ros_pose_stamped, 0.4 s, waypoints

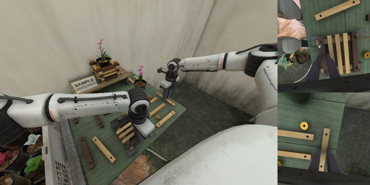R 471 -422 815, -1 0 -100, 21 -98 0, 19. L 312 -123 842, 0 -1 -100, 98 21 0, 23. Base. Camera 144 -38 1305, 65 -33 -68, -45 -89 0
right_pose: {position: {x: 0.4711, y: -0.4222, z: 0.8146}, orientation: {x: -0.995, y: -0.103, z: 0.003, w: 0.000}}
right_gripper: {position: 0.0189}
left_pose: {position: {x: 0.3123, y: -0.1229, z: 0.8416}, orientation: {x: 0.628, y: 0.778, z: -0.003, w: 0.003}}
left_gripper: {position: 0.0229}
base: {forward: 0.0000, left: 0.0000, turn_left: 0.000}

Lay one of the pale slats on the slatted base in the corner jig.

right_pose: {position: {x: 0.4627, y: -0.4005, z: 0.8579}, orientation: {x: -0.995, y: -0.104, z: 0.003, w: 0.001}}
right_gripper: {position: 0.0000}
left_pose: {position: {x: 0.3392, y: -0.0996, z: 0.9032}, orientation: {x: 0.710, y: 0.705, z: -0.004, w: 0.003}}
left_gripper: {position: 0.0319}
base: {forward: -0.0002, left: 0.0000, turn_left: 0.000}
